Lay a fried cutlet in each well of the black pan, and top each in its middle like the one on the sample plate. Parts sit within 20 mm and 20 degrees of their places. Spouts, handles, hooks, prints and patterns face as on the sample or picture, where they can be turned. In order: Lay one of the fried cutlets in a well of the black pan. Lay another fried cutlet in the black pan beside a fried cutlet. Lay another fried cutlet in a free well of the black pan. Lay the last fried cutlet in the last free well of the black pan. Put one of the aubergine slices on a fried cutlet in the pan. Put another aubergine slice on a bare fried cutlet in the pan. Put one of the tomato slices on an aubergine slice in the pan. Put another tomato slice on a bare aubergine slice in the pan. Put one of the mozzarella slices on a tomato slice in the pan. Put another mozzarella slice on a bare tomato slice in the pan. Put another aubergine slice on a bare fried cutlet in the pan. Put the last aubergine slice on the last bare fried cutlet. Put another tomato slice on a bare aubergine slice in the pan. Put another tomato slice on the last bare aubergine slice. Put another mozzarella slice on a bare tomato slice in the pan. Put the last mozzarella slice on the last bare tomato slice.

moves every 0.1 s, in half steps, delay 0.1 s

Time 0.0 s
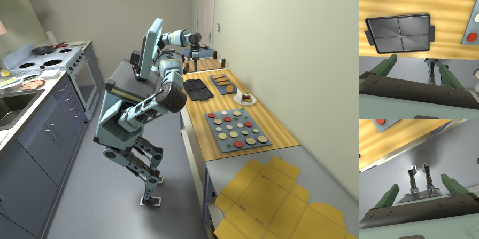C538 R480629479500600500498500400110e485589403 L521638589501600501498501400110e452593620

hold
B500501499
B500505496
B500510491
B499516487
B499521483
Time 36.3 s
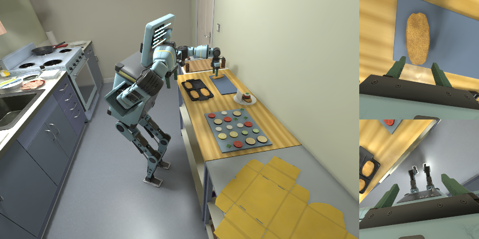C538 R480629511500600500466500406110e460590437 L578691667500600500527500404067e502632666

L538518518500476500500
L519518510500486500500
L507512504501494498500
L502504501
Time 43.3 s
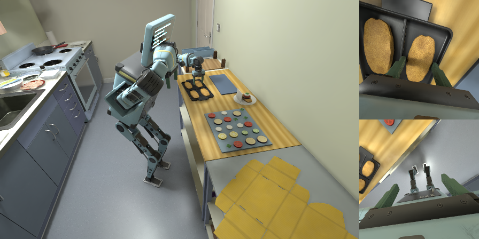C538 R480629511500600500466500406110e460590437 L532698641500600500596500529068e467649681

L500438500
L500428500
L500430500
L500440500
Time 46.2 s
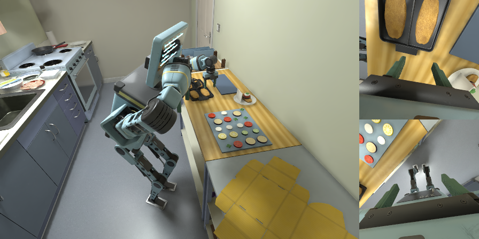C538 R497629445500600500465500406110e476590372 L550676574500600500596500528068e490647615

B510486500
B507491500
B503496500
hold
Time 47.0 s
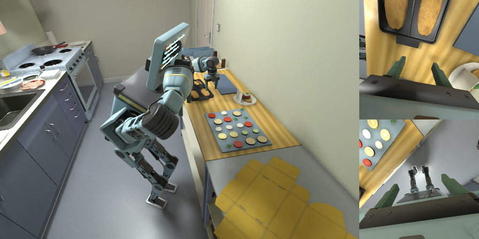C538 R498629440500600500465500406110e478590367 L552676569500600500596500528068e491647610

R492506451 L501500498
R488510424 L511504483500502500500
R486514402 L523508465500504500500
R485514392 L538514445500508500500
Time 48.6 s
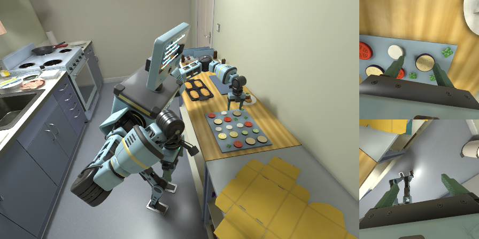C538 R486641354500600501465501406110e421622330 L590693517500600500600500503075e540625575

R494506447e477504501 L509522487
R497502471e490500502 L504514497
Re497500501
hold
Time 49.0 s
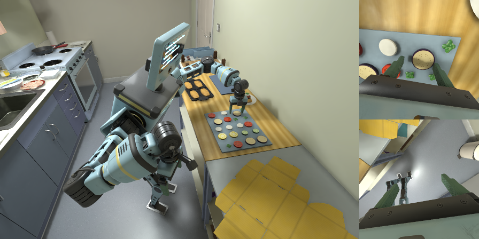C538 R485642346500600500465500406110e418622330 L591696515500600500600500502075e542626572

hold
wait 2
R502500501
R501500503
hold
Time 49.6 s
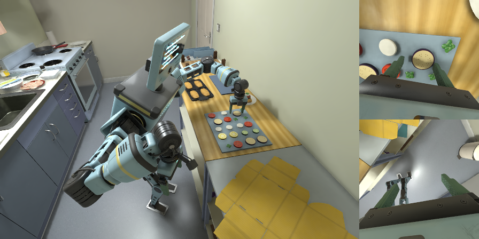C538 R485642347500600500465500406110e418622330 L591696515500600500600500502075e542626573

hold
hold
L510504503500500500492
L517508507
L513514505
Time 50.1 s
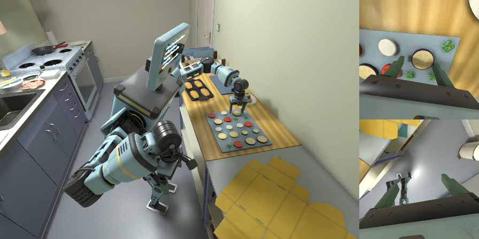C538 R485642347500600500465500406110e418622330 L592697516500600500600500502067e542627572

L506518501
L502516501
L500510500
hold
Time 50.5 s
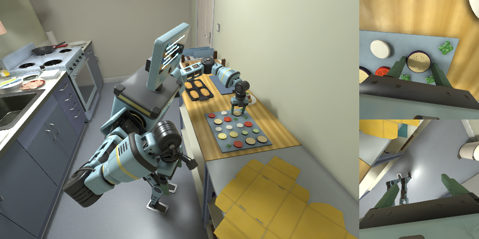C538 R485642347500600500465500406110e418622330 L593700516500600500600500502067e543628571

hold
hold
L500502500
hold
L499502502
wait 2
L500500500500500500491
L500498500
hold
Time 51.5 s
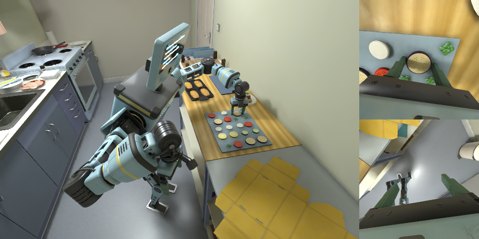C538 R485642347500600500465500406110e418622330 L593700516500600500600500502067e543628571

L500498500
hold
hold
hold
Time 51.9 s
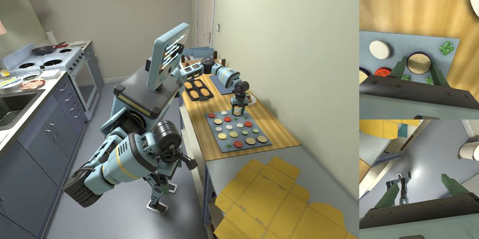C538 R485642347500600500465500406110e418622330 L593700516500600500600500502060e543628571

hold
L495480504
L488460514
R500500500 L470460543
L448474572
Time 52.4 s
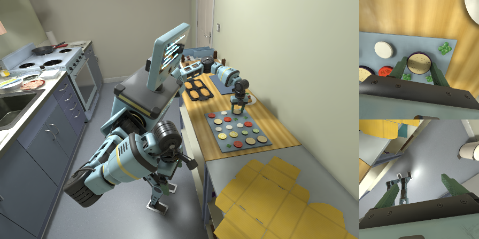C538 R485642347500600500465500406110e418622330 L592695518500600500600500502060e539626577

L438486587
L436494591
L436498591
L436500591
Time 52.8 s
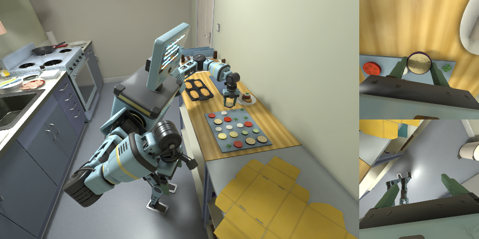C538 R485642347500600500465500406110e418622330 L578692538500600500600500502060e522630595

L436500591
L436500591
L436502591e404556544
L436500591e400548535
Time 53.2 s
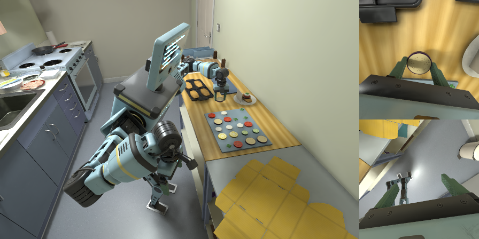C538 R485642347500600500465500406110e418622330 L564692557500600499600500502060e501642607

L437500593e401550524
L439500590e403546516
L437500589
L436500591e405528504
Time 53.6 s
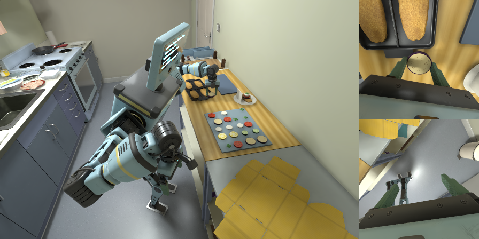C538 R485642347500600500465500406110e418622330 L550692577500600499600500502060e479652611

L436500591e407510500
L437500589e405488499
L436498591503500499500e415486493
L438498591
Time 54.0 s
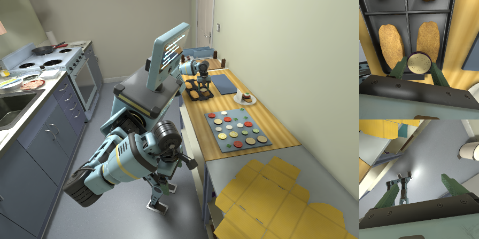C538 R485642347500600500465500406110e418622330 L535692597500600500600500502060e459652610

L439500590
L436502591
L437500589
L438502587
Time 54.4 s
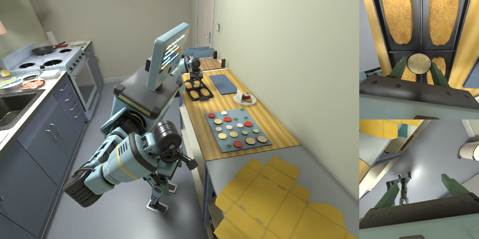C538 R485642347500600500465500406110e418622330 L523692615500600500600500502060e448654608

L445506577e467492489
L455508564
L470514543
L485516524
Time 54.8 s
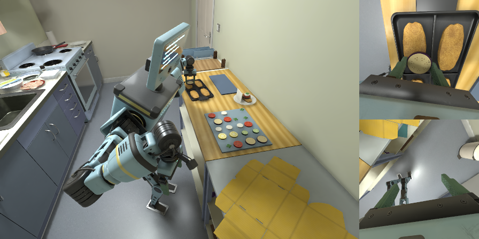C538 R485642347500600500465500406110e418622330 L510693633500600500600500502060e439653605

L495510509
L499504502
hold
hold
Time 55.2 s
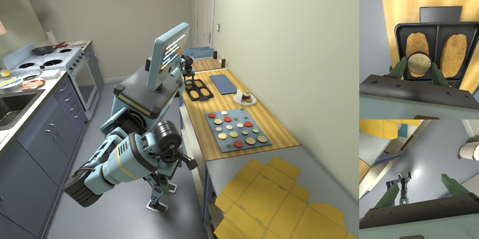C538 R485642347500600500465500406110e418622330 L509695635500600500600500502060e439654605

L498500499
L496502498
L495506497
L496508498
L498510499
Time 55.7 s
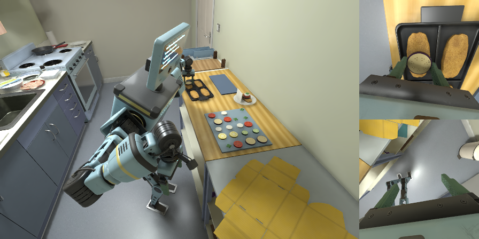C538 R485642347500600500465500406110e418622330 L508696634500600500600500502060e438654604

L500512500
L500512500
L500510500
L500500500
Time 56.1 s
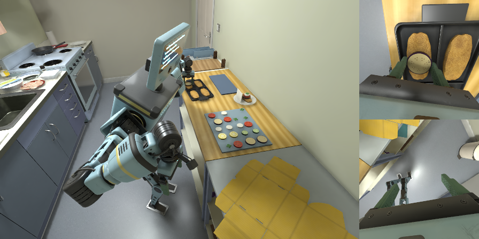C538 R485642347500600500465500406110e418622330 L508698634500600500600500502060e438655604

hold
hold
hold
hold
hold
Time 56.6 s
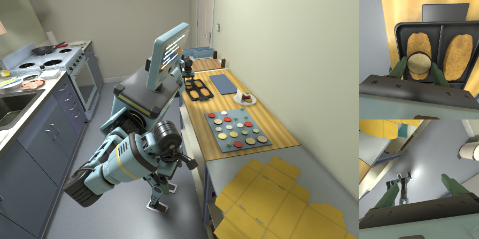C538 R485642347500600500465500406110e418622330 L508698634500600500600500502060e438655604

L499498502
hold
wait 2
L500500500500500500515
L500498500
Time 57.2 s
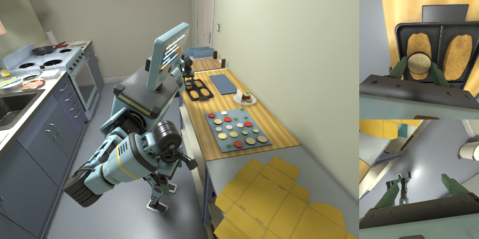C538 R485642347500600500465500406110e418622330 L508698635500600500600500502064e438655604

hold
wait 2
L500498500
L502488496
L506474492
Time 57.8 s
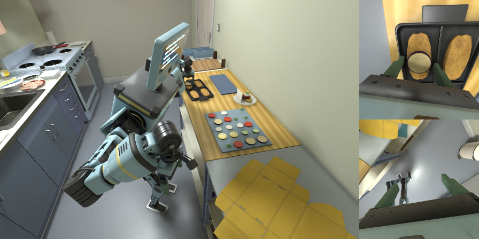C538 R485642347500600500465500406110e418622330 L508697634500600500600500502075e438655604

L520468475500504500500
L540474446500506500500
L554484424500508500500
L558492413500510500500
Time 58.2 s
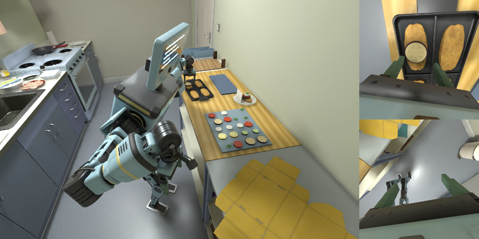C538 R485642347500600500465500406110e418622330 L514692626500600500600500499075e443654606

L556498412498510499500
L554500411497510501500
L553500408499510502500
L552500407500508500500
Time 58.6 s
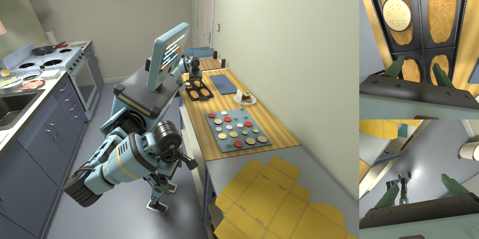C538 R485642347500600500465500406110e418622330 L526691606500600500600500491075e453653609

L548500405498508499500e556486514
L544500405498510499500
L542500404500510500500
L541498402498510499500
